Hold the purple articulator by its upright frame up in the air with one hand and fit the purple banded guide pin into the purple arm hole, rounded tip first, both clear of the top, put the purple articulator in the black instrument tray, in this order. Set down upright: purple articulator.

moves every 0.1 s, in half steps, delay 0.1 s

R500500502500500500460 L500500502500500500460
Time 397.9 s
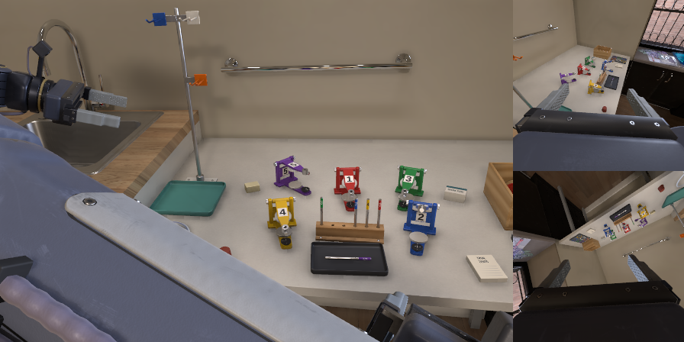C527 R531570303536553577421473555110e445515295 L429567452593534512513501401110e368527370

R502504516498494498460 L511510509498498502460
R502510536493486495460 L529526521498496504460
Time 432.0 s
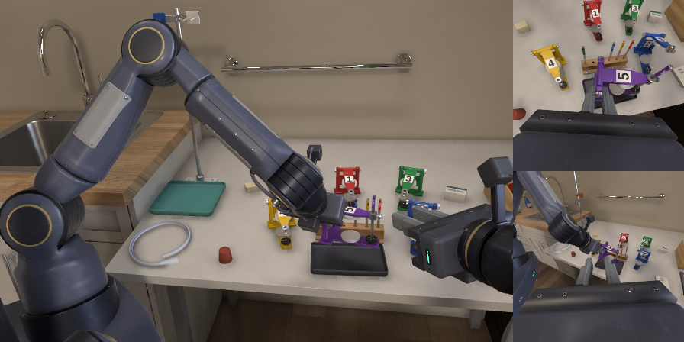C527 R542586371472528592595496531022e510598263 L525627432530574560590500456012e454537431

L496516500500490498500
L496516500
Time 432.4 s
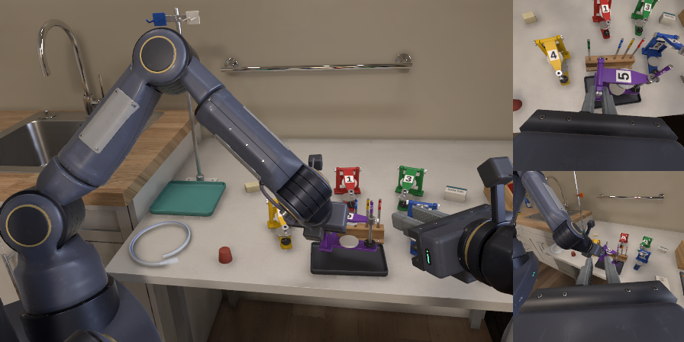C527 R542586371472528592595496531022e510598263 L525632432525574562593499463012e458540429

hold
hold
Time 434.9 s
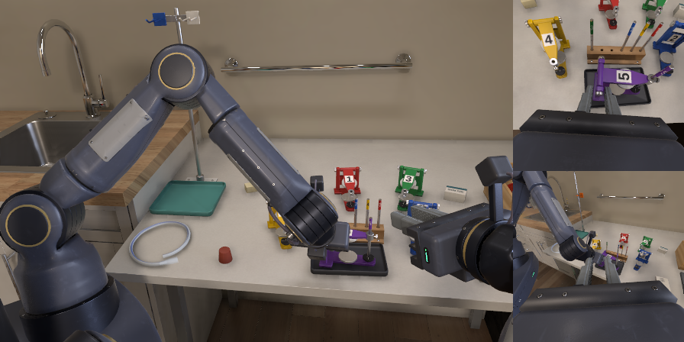C527 R542586372472528592595496531022e511598264 L525642432521574564595499470021e464546427

L496496498
L493488491
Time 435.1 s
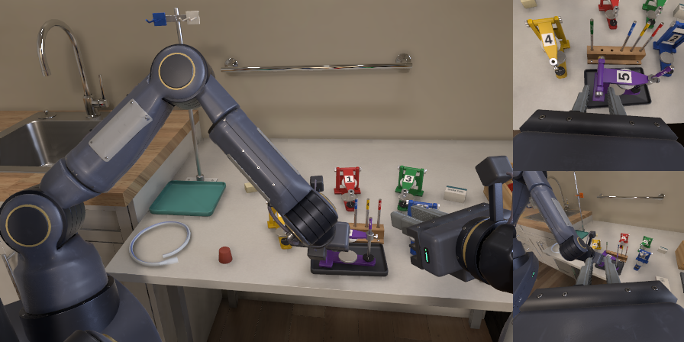C527 R542586372472528592595496531022e511598264 L525642432521574564595499470033e464546427

L492476481
L489464471
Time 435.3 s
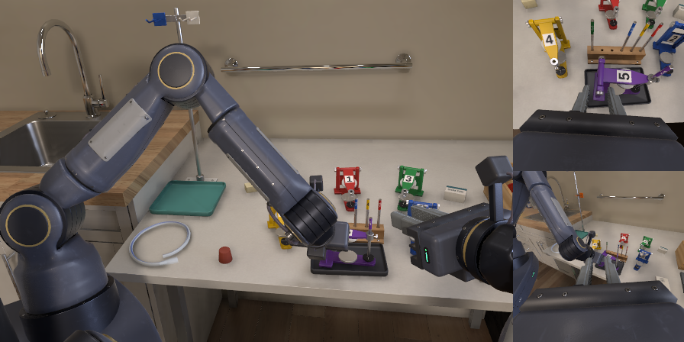C527 R542586372472528592595496531022e511598264 L525641431521574564595499470033e464545427

L486456463
L485442459
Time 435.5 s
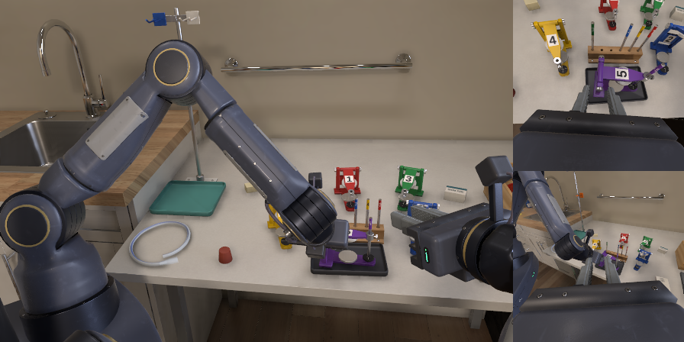C527 R542586372472528592595496531022e511598264 L524638428521574564595499470033e462543425

L485434461
L488430469
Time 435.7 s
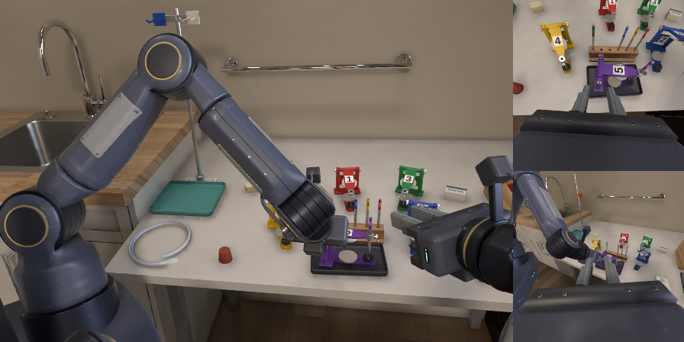C527 R542586372472528592595496531022e511598264 L522632424521574564595499470033e460540424

L492432481
L493442489
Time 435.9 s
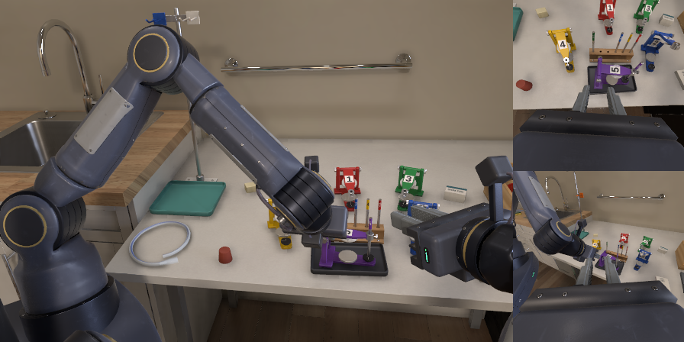C527 R542585372472528592595496531022e511598264 L521626421521574564595499469033e457537422

L493454493
L496474496
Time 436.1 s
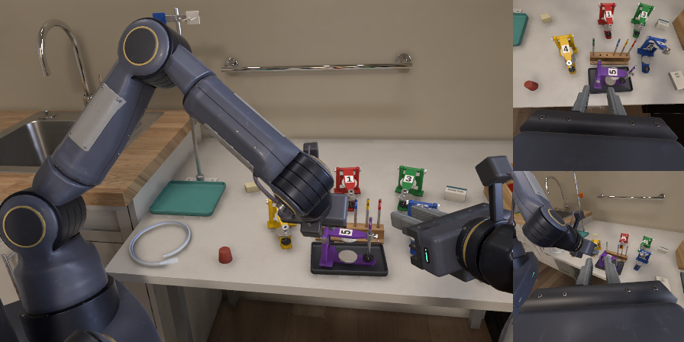C527 R542585372472528592595496531022e511598264 L521618419521574564595499470033e455534422

L498490500
hold
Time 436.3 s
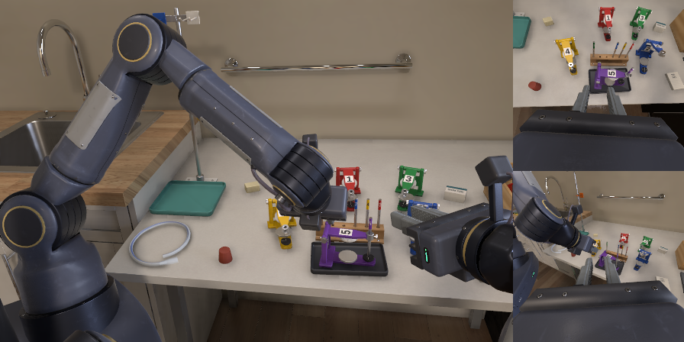C527 R542585372472528592595496531022e511598264 L520615418521574564595499470033e453533422

hold
hold
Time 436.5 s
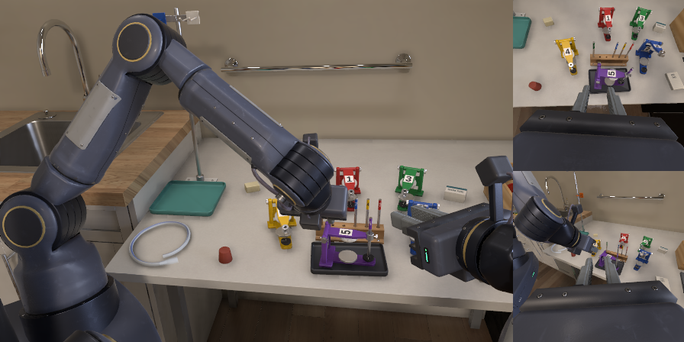C527 R542586372472528592595496531022e511598264 L520615418521574564595499470033e453533422

hold
hold
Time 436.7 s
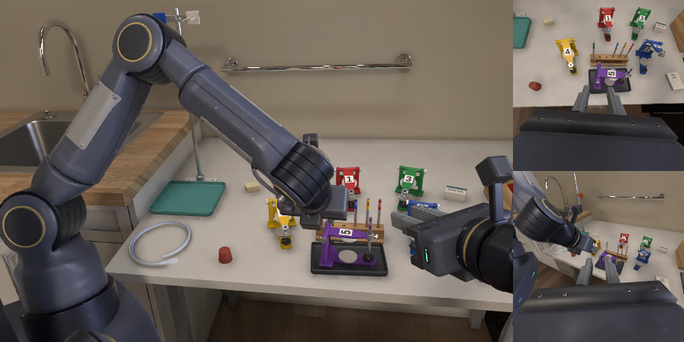C527 R542585372472528592595496531022e511598264 L520615418521574564595499470033e453533422

hold
hold
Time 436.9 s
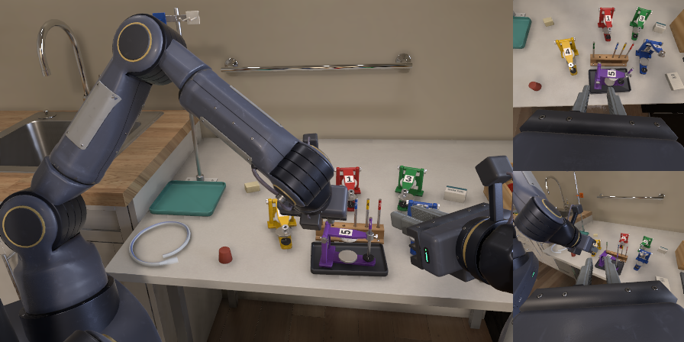C527 R542585372472528592595496531022e511598264 L520615418521574564595499470033e453533422

hold
hold
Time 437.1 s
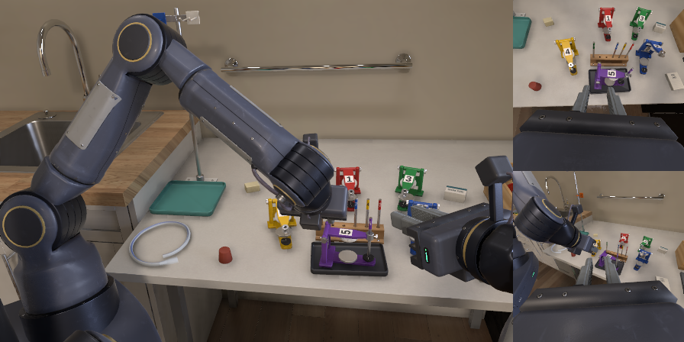C527 R542585372472528592595496531022e511598264 L520615418521574564595499470033e453533422

done
